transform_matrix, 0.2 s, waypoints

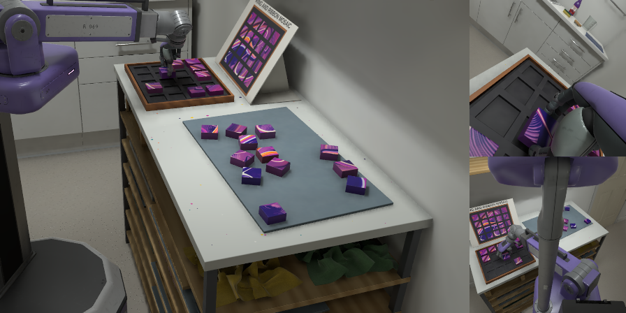R 343 456 63, 0 0 -100, -52 85 0, 45, tips 16 16 122, 24 75 123, 6 75 123, -8 28 64, -17 30 56. Base. Camera 916 -1380 827, -15 85 -50, 98 20 5
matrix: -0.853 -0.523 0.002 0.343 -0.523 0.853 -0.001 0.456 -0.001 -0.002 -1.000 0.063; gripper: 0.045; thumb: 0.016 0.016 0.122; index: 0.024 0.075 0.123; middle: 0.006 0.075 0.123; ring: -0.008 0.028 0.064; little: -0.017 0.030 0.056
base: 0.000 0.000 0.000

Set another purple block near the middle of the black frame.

gripper: 0.030; thumb: 0.017 0.040 0.116; index: 0.023 0.063 0.121; middle: 0.006 0.063 0.119; ring: -0.008 0.029 0.063; little: -0.016 0.030 0.057
